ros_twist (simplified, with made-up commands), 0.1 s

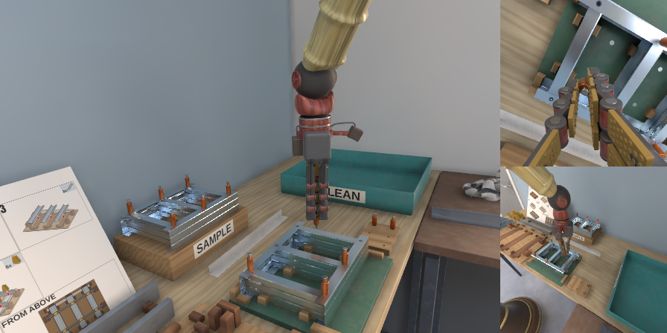R 371 -539 116, -1 1 -100, -16 99 1, 9. Base. Camera 341 145 431, 23 -93 -30, -97 -22 -7

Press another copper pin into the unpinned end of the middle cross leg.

twist: {linear: {x: 0.167, y: 0.097, z: 0.001}, angular: {x: 0.00, y: 0.00, z: 0.00}}
gripper: {position: 0.000}
cmd_vel: {linear: {x: 0.000, y: 0.000}, angular: {z: 0.00}}
